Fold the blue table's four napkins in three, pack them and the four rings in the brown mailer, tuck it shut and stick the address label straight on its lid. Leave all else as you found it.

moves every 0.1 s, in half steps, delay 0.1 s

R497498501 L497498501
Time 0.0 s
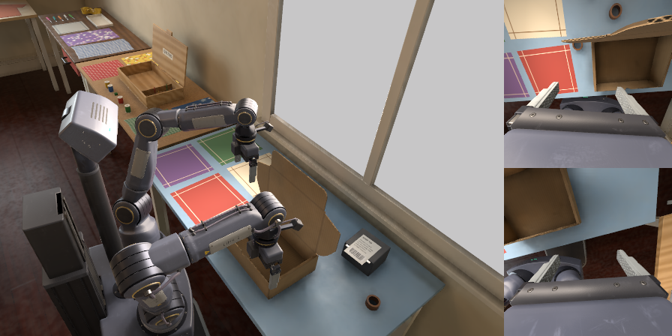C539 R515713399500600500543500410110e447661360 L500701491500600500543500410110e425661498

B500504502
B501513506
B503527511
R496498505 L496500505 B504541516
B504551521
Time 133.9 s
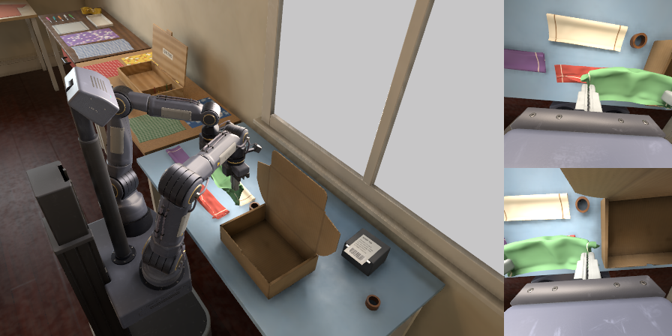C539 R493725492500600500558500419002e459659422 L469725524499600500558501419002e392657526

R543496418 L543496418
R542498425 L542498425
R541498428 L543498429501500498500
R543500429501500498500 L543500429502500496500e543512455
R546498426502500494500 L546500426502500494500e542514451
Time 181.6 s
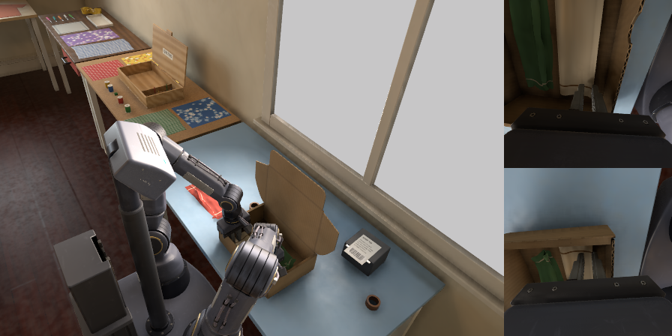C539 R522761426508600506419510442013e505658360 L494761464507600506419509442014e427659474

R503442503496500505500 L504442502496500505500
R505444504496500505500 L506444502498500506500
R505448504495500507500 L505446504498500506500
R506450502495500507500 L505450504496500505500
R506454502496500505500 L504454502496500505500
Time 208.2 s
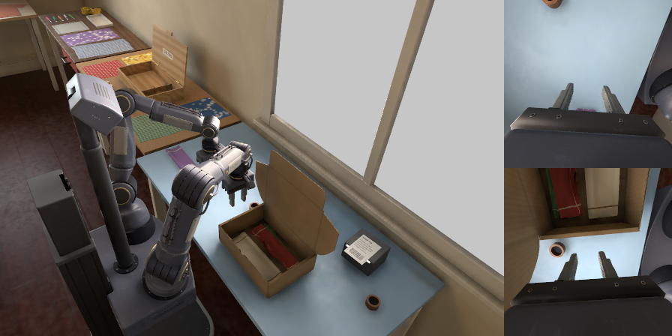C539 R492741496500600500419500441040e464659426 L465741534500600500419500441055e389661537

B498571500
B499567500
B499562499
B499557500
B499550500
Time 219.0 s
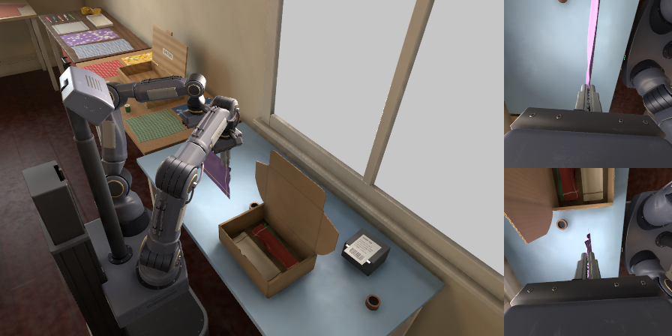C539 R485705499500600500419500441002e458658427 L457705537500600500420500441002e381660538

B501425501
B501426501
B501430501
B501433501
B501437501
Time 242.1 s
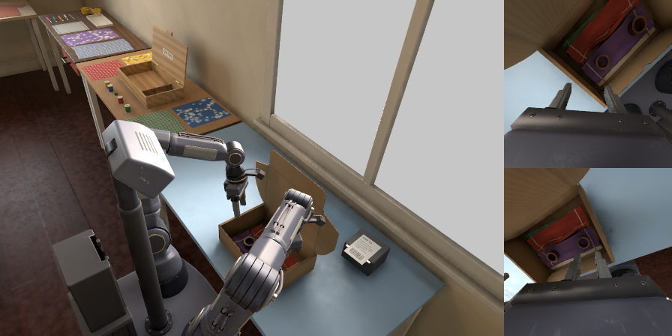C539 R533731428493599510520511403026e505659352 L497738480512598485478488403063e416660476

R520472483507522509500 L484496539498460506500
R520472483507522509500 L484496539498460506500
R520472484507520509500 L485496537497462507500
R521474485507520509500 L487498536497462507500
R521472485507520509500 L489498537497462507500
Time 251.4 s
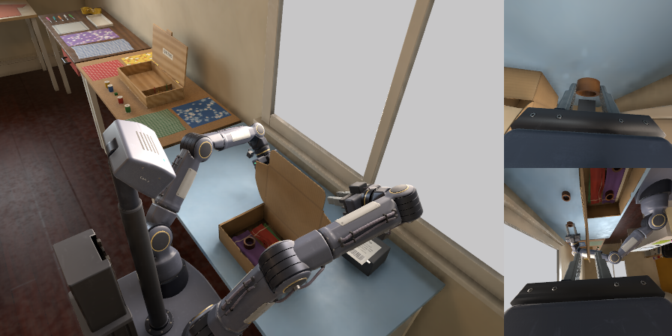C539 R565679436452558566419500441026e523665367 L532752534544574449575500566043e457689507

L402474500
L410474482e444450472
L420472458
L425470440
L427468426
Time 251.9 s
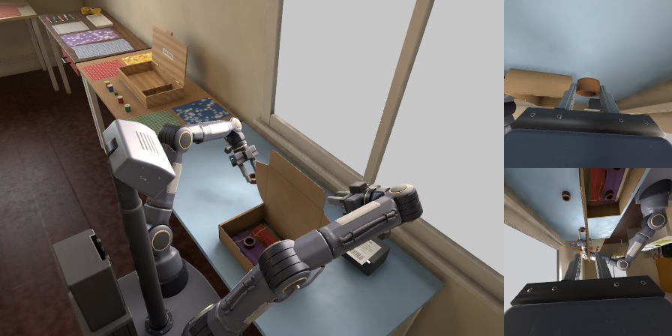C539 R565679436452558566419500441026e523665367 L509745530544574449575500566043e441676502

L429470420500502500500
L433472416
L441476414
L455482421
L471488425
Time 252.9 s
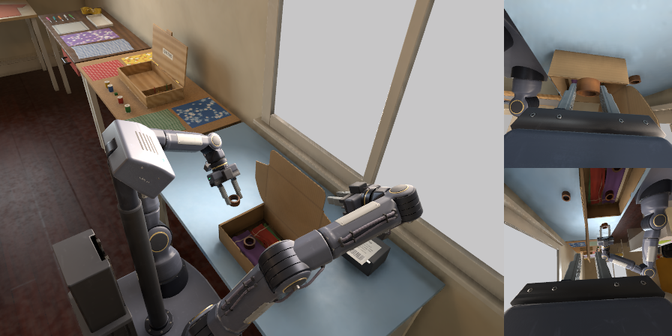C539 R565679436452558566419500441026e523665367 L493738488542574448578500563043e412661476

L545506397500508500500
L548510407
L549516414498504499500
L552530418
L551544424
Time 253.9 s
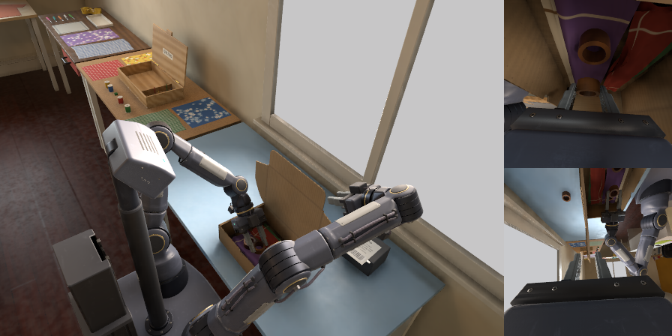C539 R565679436452558566419500442026e523665367 L516756449539574445581500558043e432662481

L506534490
L502520494
hold
hold
L498498499
L498498499500500500511
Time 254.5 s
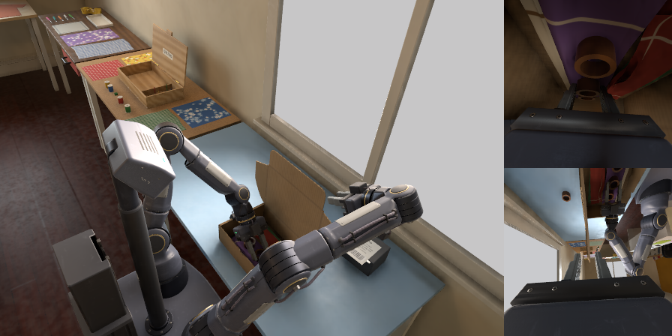C539 R565679436452558566419500441026e523665367 L517763447539574445581500558043e439665484

L500500500
hold
hold
hold
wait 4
L495490502
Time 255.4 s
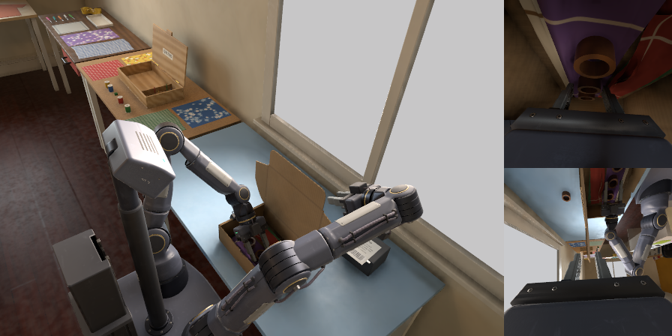C539 R565679436452558566419500441026e523665367 L518763447539574445581500558054e439665484

L493478506
L488462512
L487452516
L488464512
hold
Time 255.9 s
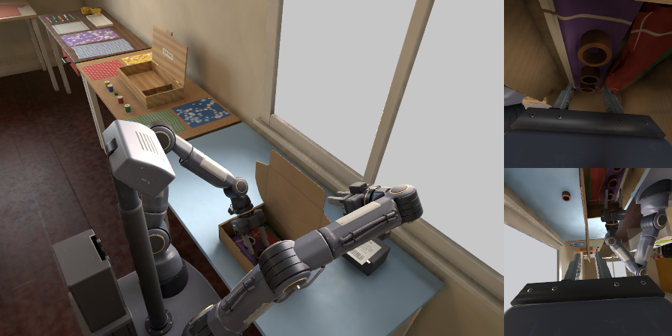C539 R565679436452558566419500441026e523665367 L516755450539574445581500558054e433662482

hold
L500500500
L497496501501500498506
L490486513
L479472528498500499500
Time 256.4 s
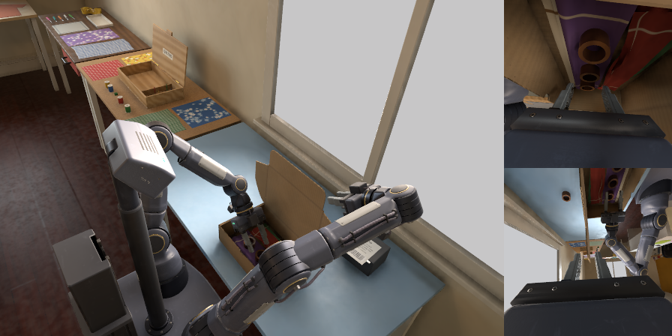C539 R565679436452558566419500441026e523665367 L515754450539574445581500558054e431662481

L469460543496500498500
L463454552495500496500
L458452558495500496500
L457456562494500498500
L455468566494500498500
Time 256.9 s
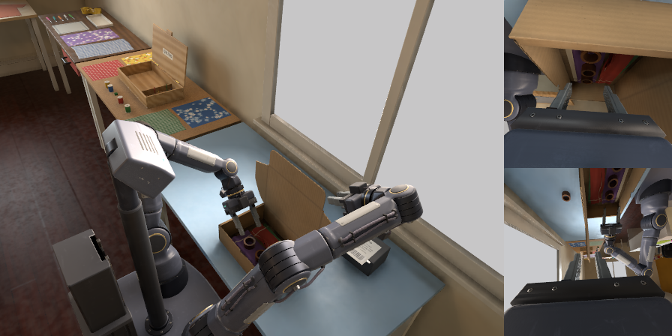C539 R565679436452558566419500441026e523665367 L507744463541571443581500558060e419661479

L456482568495500496500
L455494577495498496500
L454498589495498496500
L455500596494498498500
L459500598494498498500
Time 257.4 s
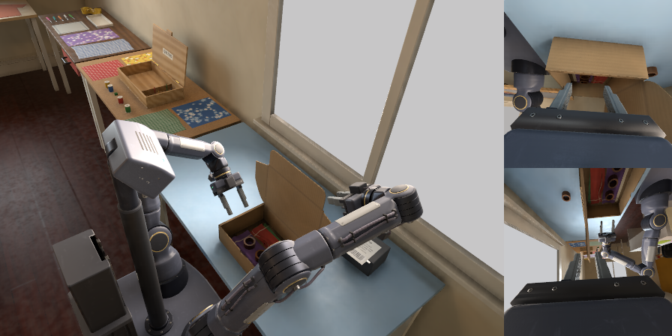C539 R565679436452558566419500441026e523665367 L495740483544567440580500559060e414661478

L466500596495496496500
L477500592495498496500
L496500572493498495500
L514504560492500494500
L539510551492500492500
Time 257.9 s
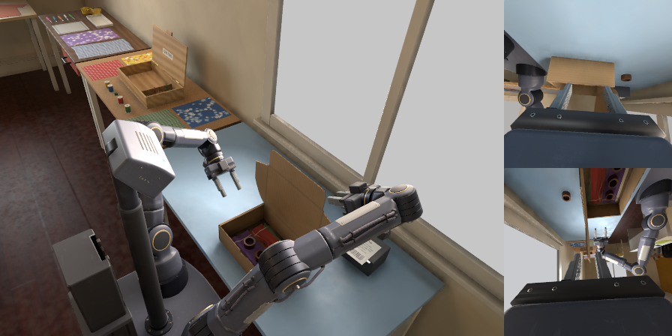C539 R565679436452558566419500442026e523665367 L490740506548562438579500561060e420664486

L560516553490502492500
L574524557489502491500
L579530559488502493500
L577532558490502492500
L574532551492502492500
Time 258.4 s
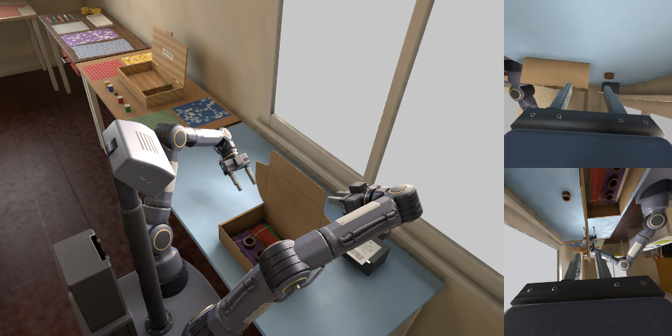C539 R565679437452558566419500442026e523665367 L506746521550552431580501559060e435676503

L570530534494502493500
L569526512495502496500
L577522482497504497500
L584522459
L585520442500502500500
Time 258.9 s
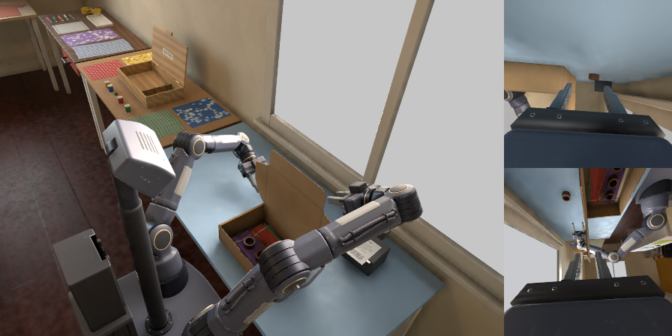C539 R564679437452558566419500442026e523665367 L526754525550547427583500556060e450692513

L576518437500502500500
L562514435
L552512437
L544510442
L540508445
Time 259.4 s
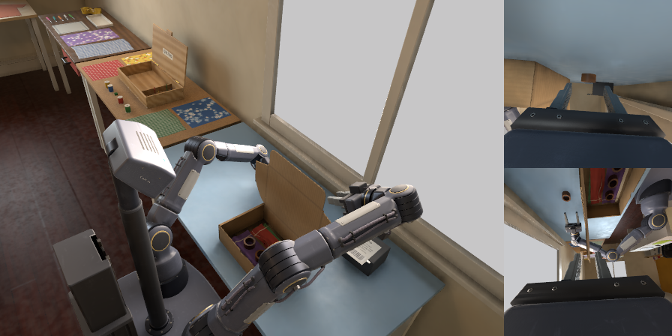C539 R565679436452558566419500441026e523665367 L543758509549547426583500555060e460694509

L533506453
L523504466
L512502481
L503498493
hold
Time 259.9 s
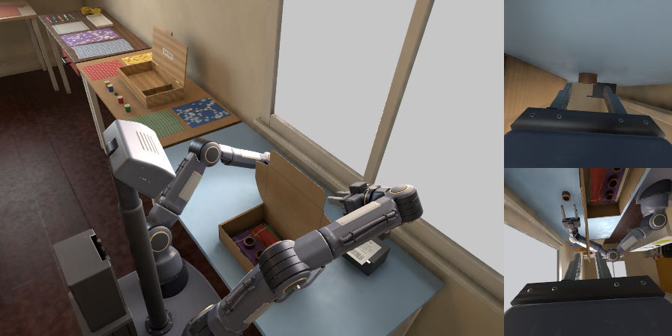C539 R565679436452558566419500441026e523665367 L550760500549547426583500556060e464693506

hold
L502502494
L507506488
L510510480
L512512477
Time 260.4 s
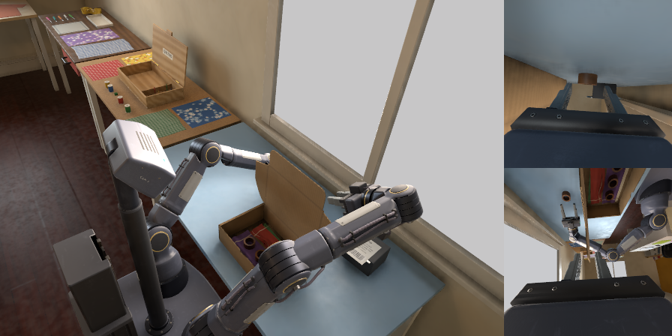C539 R565679436452558566419500441026e523665367 L551761498549547426583500556060e465694506

L512512477
L511512479
L510510482
L510510482
L509506484
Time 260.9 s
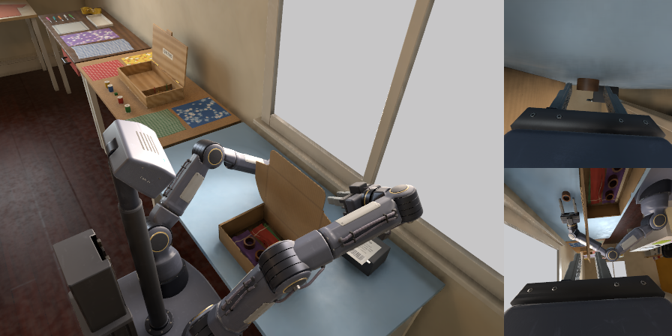C539 R565679436452558566419500441026e523665367 L554764493549547426583500556060e467694505

L507506488
hold
L499500497
hold
hold
L498498499500500500495
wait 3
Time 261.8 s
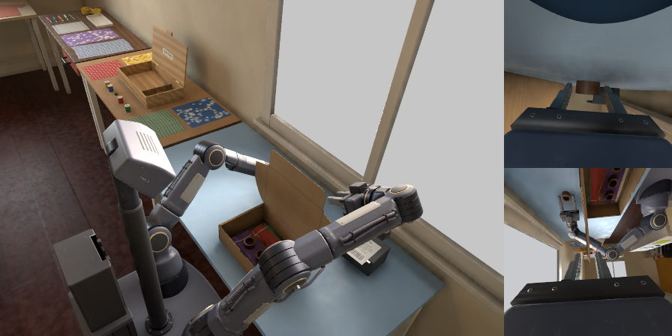C539 R565679436452558566419500441026e523665367 L556765491549547426583500556060e468695504

hold
L498500499500500500495
hold
L498498499500500500495
hold
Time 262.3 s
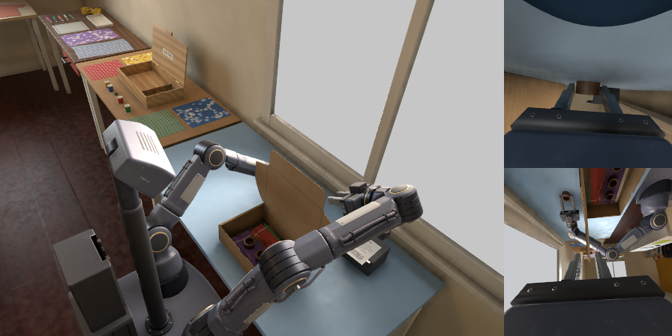C539 R565679436452558566419500441026e523665367 L556765491549547426583500556045e468695504

L498498499500500500495
hold
L498500499500500500495
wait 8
L490488513
L480476526
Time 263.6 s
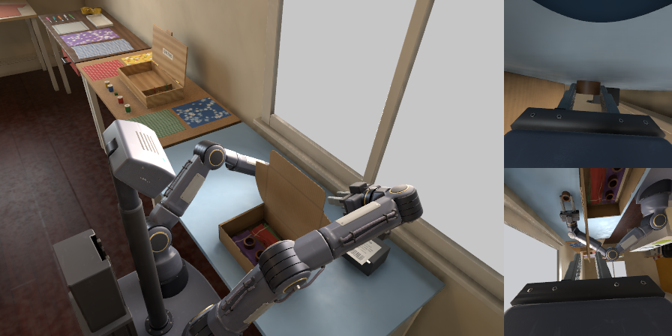C539 R565679436452558566419500441026e523665367 L556765491549547426583500555043e468695504

L472468540
L465468546
L455472561
L445478570
L438480576
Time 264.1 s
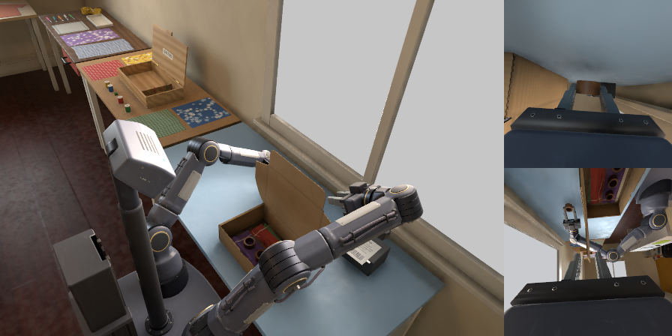C539 R565679436452558566419500441026e523665367 L547758504549547427583500556043e463693507

L432482575
L429480572
L422478567502498501500
L415476558504494502500e457480504
L409474546504492502500
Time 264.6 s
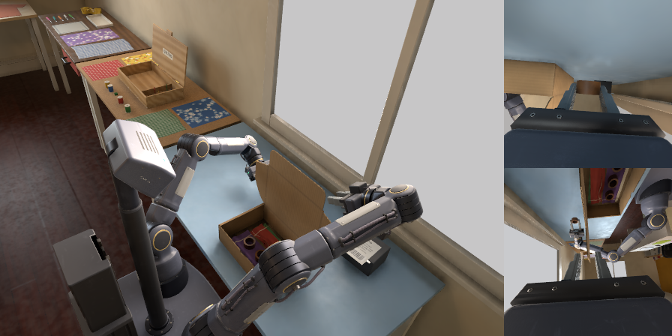C539 R565679436452558566419500441026e523665367 L528753523550548427582500557043e453693512

L418472520504492502500
L424470496505490504500
L428466465505490504500
L422462448505490504500
L420462436507492505500
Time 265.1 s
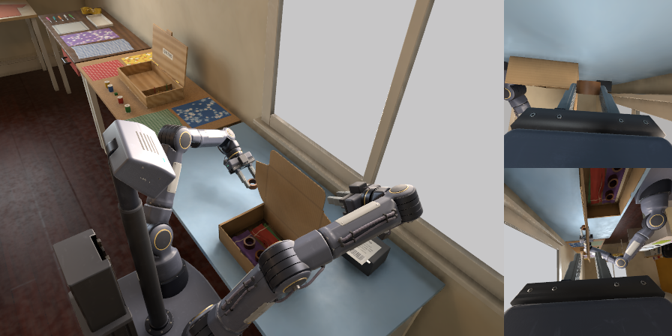C539 R565679436452558566419500441026e523665367 L508746523555551434577500564043e439680506

L421462434506492507500
L429466438506490507500
L439470440506490507500
L466482451506490507500
L491492459504490506500
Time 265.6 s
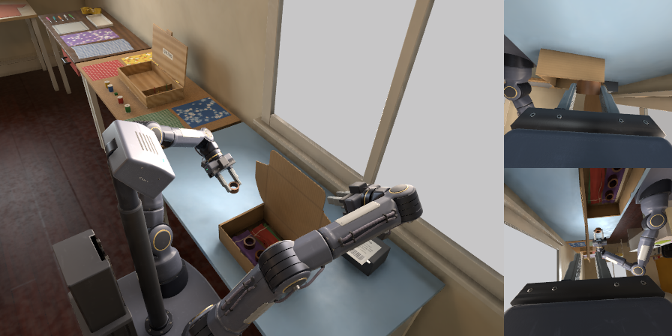C539 R564678436452558566419500441026e523665367 L491738507558558442571500571043e420665487

L518498451505490504500
L535500437505490504500
L551502420505490504500
L557502411505490504500
L559504410503490503500
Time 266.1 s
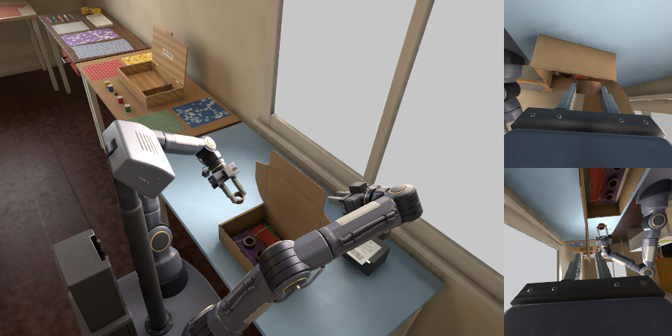C539 R565679436452558566419500441026e523665367 L498738492560563450564500577043e413661478

L560504408503492503500
L561504411503494503500
L562506413503494503500
L564514420
L568524425501498503500
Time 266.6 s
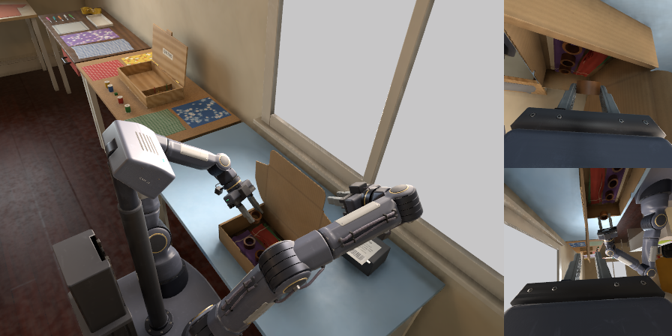C539 R565679436452558566419500441026e523665367 L514740469561566456559500581043e413661476

L572536432503500503500
L571542439
L564546446502500501500
L554548460
L538550472
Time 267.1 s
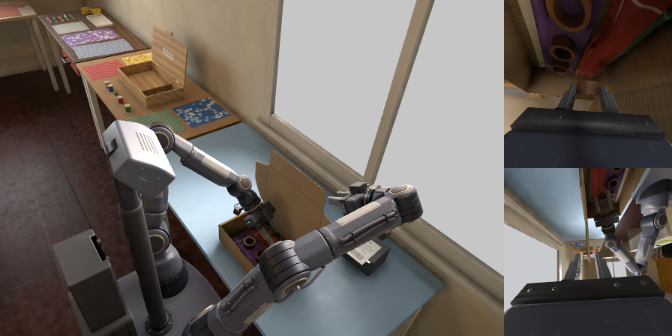C539 R565679436452558566419500442026e523665367 L532750453559568457559500581043e433662481

L527552483500500500500
L516546487
L510536491
L504522495
hold
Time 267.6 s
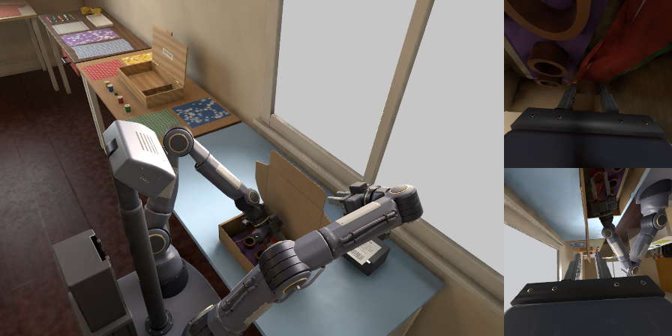C539 R565679436452558566419500441026e523665367 L538761449559568457559500581043e446668487

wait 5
L497498501
hold
hold
hold
L498502499500500500510
L498506499
hold
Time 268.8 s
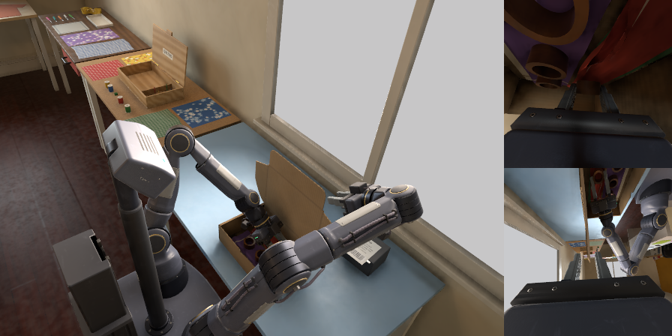C539 R565679436452558566419500441026e523665367 L538762449559568457559500581043e447669488

hold
hold
L498496499
L495488502
L491476505
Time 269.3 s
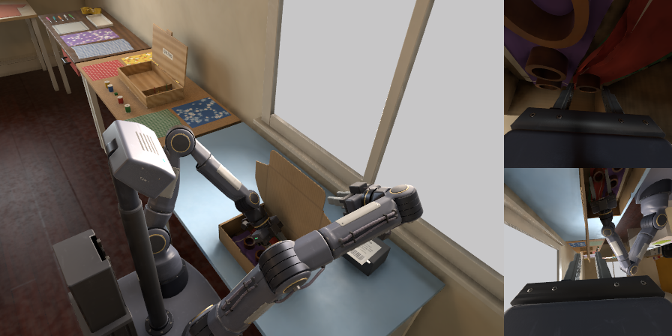C539 R565679436452558566419500441026e523665367 L538762449559568457559500581053e447669488

L487460510
L485454511
L488466508
hold
L498498499
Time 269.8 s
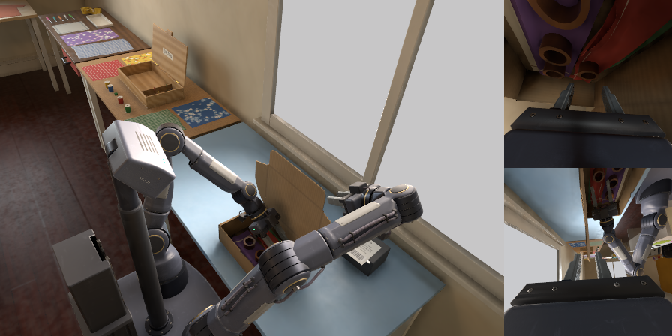C539 R565679436452558566419500441026e523665367 L535754452559568457559500581053e440665483

hold
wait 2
L482486512502502501495
L464474524504504502500
L449462535507506503500
L442456541509508504500
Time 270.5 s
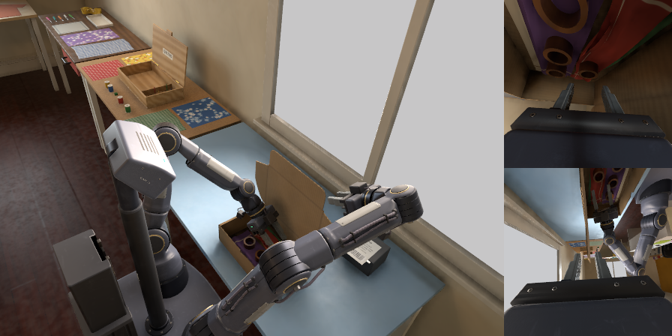C539 R565679436452558566419500441026e523665367 L532752454558569457560499580053e436663482

L438452545509512504500
L438454545510514502495
L445460544513518501500
L453464541516522498495
L458466539519526497500
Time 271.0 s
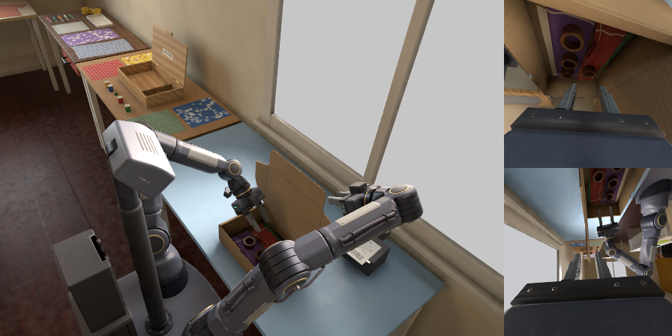C539 R565679436452558566419500441026e523665367 L517741465552574457568494573043e419660476

L460466538519530495495
L460468538519532495500
L464470535520532493495
L465472533521534491500
L466474534521534491500
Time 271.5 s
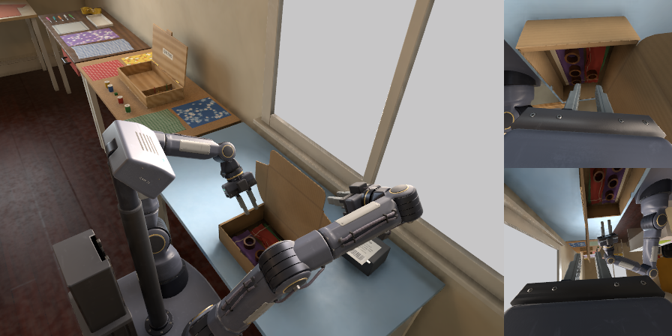C539 R565679436452558566419500441026e523665367 L507733474545579458584480551028e411660474

L468476534519534491500
L471478533519534491500
L471482533517532490500
L472484536517532490500
L475484535515532489500
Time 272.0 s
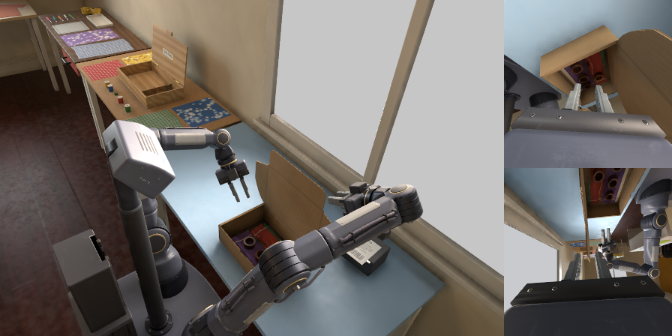C539 R565679436452558566419500441026e523665367 L499727483539583460592466519028e408660473

L475484535514534488500
L475486535512534486500
L475488535512534486500
L476488536512534486500
L477486534512534486500
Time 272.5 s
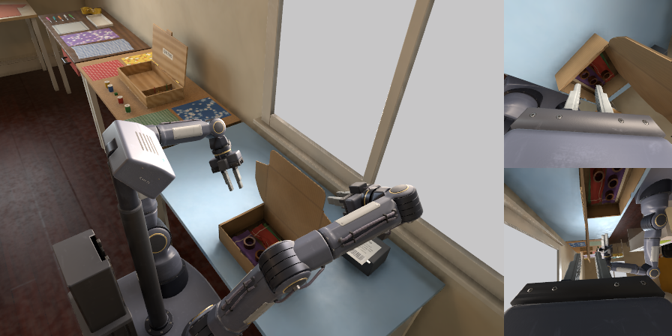C539 R565679436452558566419500441026e523665367 L493723493537584459588455487028e408660473

L478488532511534485500
L479490528510532487500
L483492525509526489500
L486492522506522490500
L489492517506518492500
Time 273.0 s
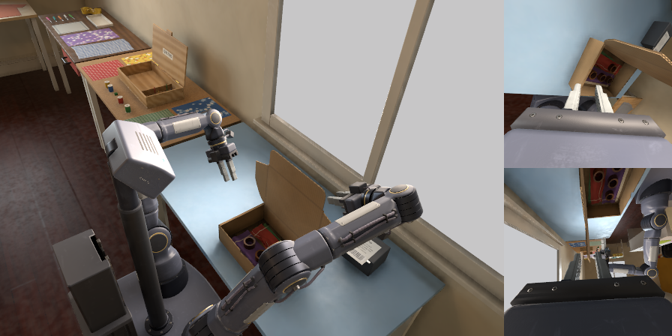C539 R565679436452558566419500441026e523665367 L488721501535583457574448459028e410660474

L491494511505514493500
hold
L497500501
hold
hold
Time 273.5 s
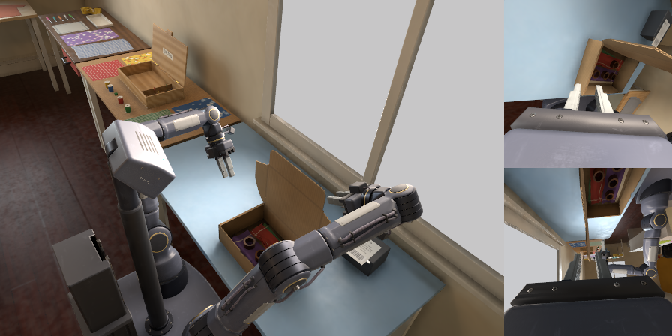C539 R565679436452558566419500441026e523665367 L486720504534583456567446450028e411661475

hold
hold
L499498497
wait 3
R493504506498500499495
R488510512496500498500
R483514519494500498500
R482516523495500496500
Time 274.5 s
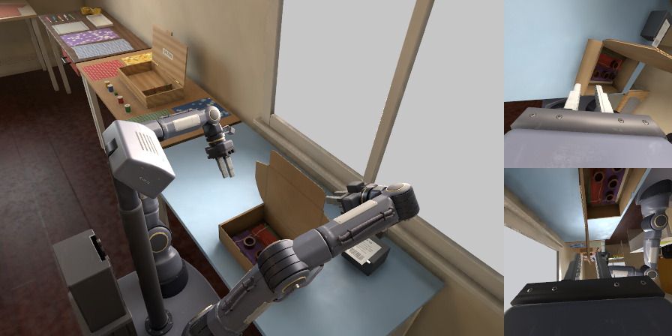C539 R563680439453560565419500441021e522665367 L486720504534583456567446450028e411661475

R481516525497500497495
R483516521
R483516519
R486516518
R488514514
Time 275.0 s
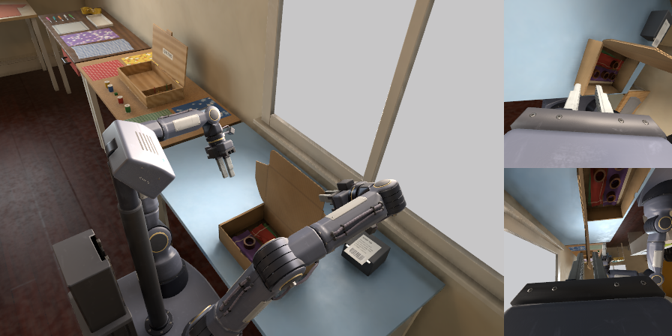C539 R559685444454561564419500441016e520664367 L486720504534583456567446450028e411661475

R489512511
hold
hold
hold
R499498497498500499495
hold
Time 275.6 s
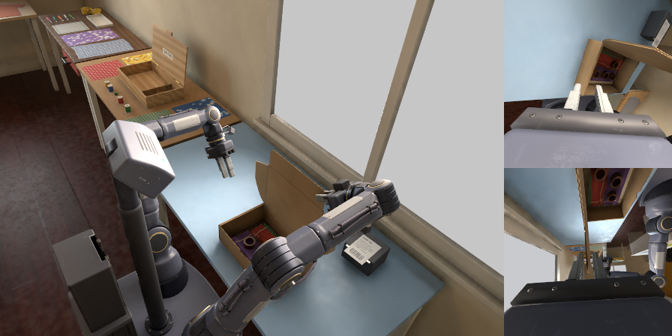C539 R558687446454561564419500441016e519663367 L486720504534583456567446450028e411661475

R498500499
hold
hold
R498498499500500500497
hold
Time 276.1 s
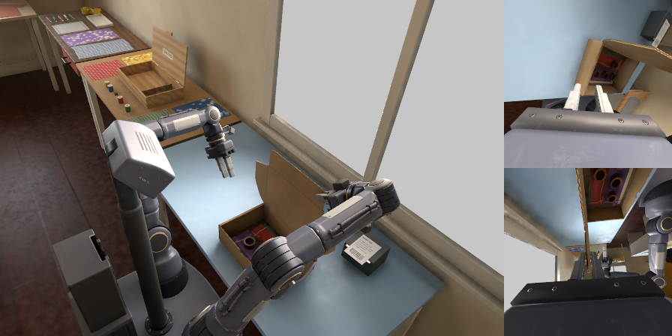C539 R558687446454562564419500441011e519663368 L486720504534583456567446450028e411661475

hold
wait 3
R499500497502500501504
R499500497502500501504
R499498497500500500504
R498498499500500500504
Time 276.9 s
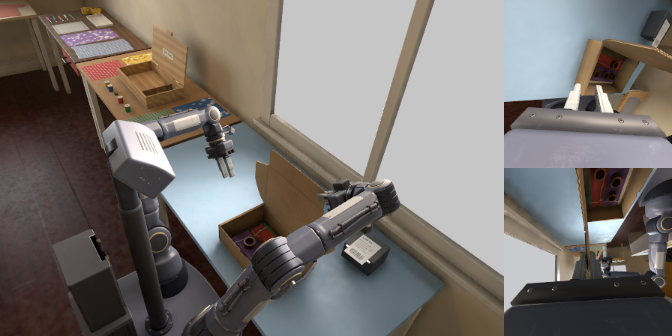C539 R558687446454561564419500441006e519663367 L486720504534583456567446450028e411661475

R498498499500500500503
R498500499500500500497
hold
hold
hold
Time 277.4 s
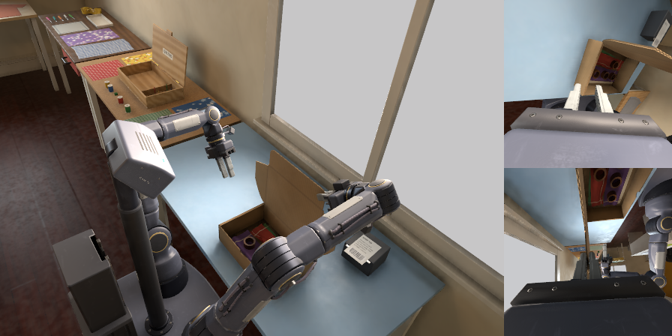C539 R558687446454561564419500441004e519663368 L486720504534583456567446450028e411661475

R497498497504500495500
R493498495507500488500
R490498492512500481500
R490498492516500478500
R490500492517500475500
R489502491520500474500
